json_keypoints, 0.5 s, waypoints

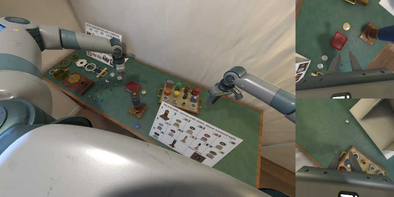R 582 -258 148, -5 -4 -100, -50 87 -1, 35. L 557 359 178, 0 0 -100, -87 -50 0, 35. Base. Camera 119 23 812, 46 17 -87, 34 -94 0
{"right": {"points": [588.3, -253.3, 267.9, 596.0, -282.1, 148.4, 568.8, -234.7, 147.8]}, "left": {"points": [556.6, 359.3, 297.8, 532.5, 345.2, 177.9, 580.5, 372.8, 177.8]}, "base": [0.0, 0.0, 0.000]}

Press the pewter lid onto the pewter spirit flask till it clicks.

{"right": {"points": [475.0, -340.2, 203.1, 455.5, -366.6, 84.5, 460.4, -312.1, 84.1]}, "left": {"points": [556.5, 359.0, 298.0, 532.4, 344.9, 178.1, 580.4, 372.5, 178.0]}}
